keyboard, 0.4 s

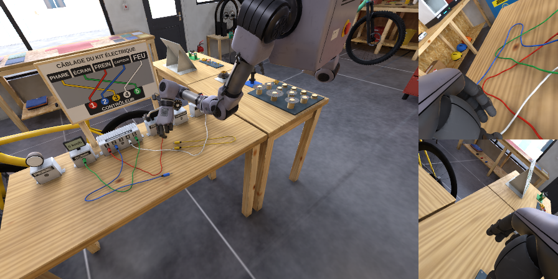R 256 458 1218, -1 100 -2, -72 1 70, 96, tips 15 -12 123, 26 106 124, 5 106 125, -16 106 122, -40 102 103. L -265 574 771, -2 100 1, 21 -1 98, 23, tips 15 -28 124, 22 -65 125, 5 -66 126, -11 -40 66, -27 -38 59. Base. Camera 672, -5 63 77, 100 7 0

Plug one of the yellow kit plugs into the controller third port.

B 46 -105 9.5
